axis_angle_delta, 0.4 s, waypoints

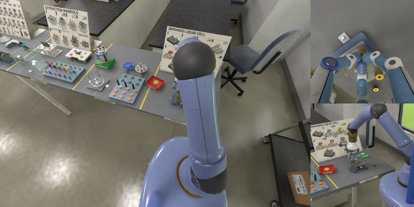R 518 99 75, 0 1 -100, 27 -96 -1, 4, tips 0 -11 147, 8 4 145, -9 5 147. Base. Camera 6 164 702, 52 10 -85, 18 -98 0

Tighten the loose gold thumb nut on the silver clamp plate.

position: 0.0 0.0 -0.6; rotation: -0.01 0.01 -1.00 55.8; gripper: 0.8; thumb: 0.0 0.0 0.0; index: 0.4 0.4 0.4; middle: 0.0 0.0 0.0
base: 0.0 0.0 0.0
